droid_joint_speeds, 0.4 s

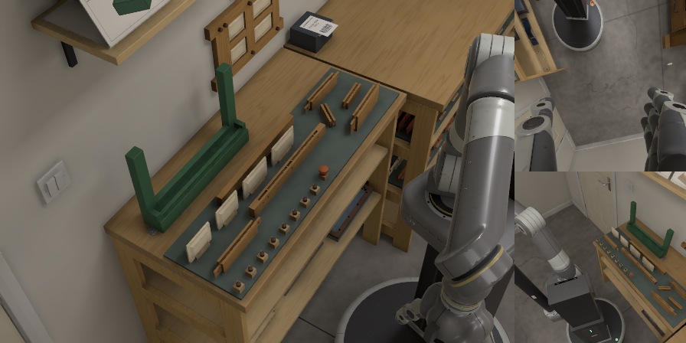R joints -33 9 2 92 -29 94 -83, 467 284 425, 0 0 -100, 0 100 0, 152, tips 0 -92 176, 30 90 178, 0 90 178, -30 90 178. Torso joints 840. Base. Camera 1005 538 1505, -38 -55 -75, -79 61 -5

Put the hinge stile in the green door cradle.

[0.01, 0.01, 0.00, -0.01, 0.00, 0.00, -0.01, 0.00, 0.000, 0.000, 0.000, 0.000, 0.000, 0.000, 0.000, 0.000, 0.000, 0.000, 0.000, 0.000, 0.000, 0.005, 0.000, -0.089]
